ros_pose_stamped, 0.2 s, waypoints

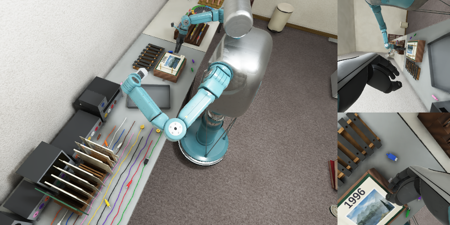R 472 -259 95, -9 81 -57, 9 -57 -82, 14, tips 15 33 124, 24 61 125, 6 61 125. L 470 290 304, 61 -32 -73, 25 95 -20, 15, tips 15 -32 124, 24 -62 126, 7 -62 126. Base. Camera 2 916 1110, 21 -51 -83, -89 -45 5
right_pose: {position: {x: 0.4720, y: -0.2585, z: 0.0950}, orientation: {x: -0.885, y: -0.060, z: 0.019, w: 0.462}}
right_gripper: {position: 0.0136}
right_thumb: {thumb_x: 0.0153, thumb_y: 0.0325, thumb_z: 0.1243}
right_index: {index_x: 0.0236, index_y: 0.0609, index_z: 0.1252}
right_middle: {middle_x: 0.0064, middle_y: 0.0613, middle_z: 0.1252}
left_pose: {position: {x: 0.4696, y: 0.2899, z: 0.3038}, orientation: {x: 0.085, y: 0.926, z: -0.141, w: 0.341}}
left_gripper: {position: 0.0152}
left_thumb: {thumb_x: 0.0153, thumb_y: -0.0321, thumb_z: 0.1244}
left_index: {index_x: 0.0236, index_y: -0.0623, index_z: 0.1257}
left_middle: {middle_x: 0.0067, middle_y: -0.0623, middle_z: 0.1256}
base: {forward: 0.0000, left: 0.0000, turn_left: 0.000}

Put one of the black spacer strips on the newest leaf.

right_pose: {position: {x: 0.4732, y: -0.2715, z: 0.0961}, orientation: {x: -0.885, y: -0.060, z: 0.019, w: 0.462}}
right_gripper: {position: 0.0138}
right_thumb: {thumb_x: 0.0153, thumb_y: 0.0326, thumb_z: 0.1243}
right_index: {index_x: 0.0236, index_y: 0.0612, index_z: 0.1252}
right_middle: {middle_x: 0.0065, middle_y: 0.0614, middle_z: 0.1258}
left_pose: {position: {x: 0.4694, y: 0.2895, z: 0.3041}, orientation: {x: 0.085, y: 0.926, z: -0.141, w: 0.340}}
left_thumb: {thumb_x: 0.0154, thumb_y: -0.0321, thumb_z: 0.1244}
left_index: {index_x: 0.0244, index_y: -0.0622, index_z: 0.1253}
left_middle: {middle_x: 0.0067, middle_y: -0.0620, middle_z: 0.1259}
base: {forward: 0.0000, left: 0.0002, turn_left: 0.000}
